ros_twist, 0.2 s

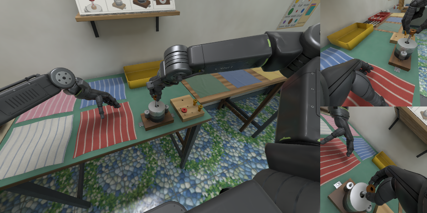R 485 -140 150, 0 2 -100, 99 15 0, 17, tips 13 24 104, 20 53 105, 5 54 105, -9 35 47, -18 35 43. L 536 51 84, -52 -23 -83, -72 63 28, 81, tips 13 10 103, 18 -89 104, 3 -90 105, -11 -90 102, -24 -88 86. Base. Head -20 45. Camera 130 -28 466, 66 -24 -71, -34 -94 0

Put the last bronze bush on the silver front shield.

right_twist: {linear: {x: 0.001, y: 0.000, z: -0.015}, angular: {x: 0.00, y: 0.00, z: 0.00}}
right_gripper: {position: 0.002}
right_thumb: {thumb_x: 0.000, thumb_y: 0.000, thumb_z: 0.000}
right_index: {index_x: 0.000, index_y: 0.000, index_z: 0.000}
right_middle: {middle_x: 0.000, middle_y: 0.000, middle_z: 0.000}
right_ring: {ring_x: 0.000, ring_y: 0.000, ring_z: 0.000}
right_little: {little_x: 0.000, little_y: 0.000, little_z: 0.000}
left_twist: {linear: {x: 0.000, y: 0.000, z: 0.000}, angular: {x: 0.00, y: 0.00, z: 0.00}}
left_gripper: {position: 0.081}
left_thumb: {thumb_x: 0.000, thumb_y: 0.000, thumb_z: 0.000}
left_index: {index_x: 0.000, index_y: 0.000, index_z: 0.000}
left_middle: {middle_x: 0.000, middle_y: 0.000, middle_z: 0.000}
left_ring: {ring_x: 0.000, ring_y: 0.000, ring_z: 0.000}
left_little: {little_x: 0.000, little_y: 0.000, little_z: 0.000}
cmd_vel: {linear: {x: 0.000, y: 0.000}, angular: {z: 0.00}}
head: {pan: 0.00, tilt: 0.00}
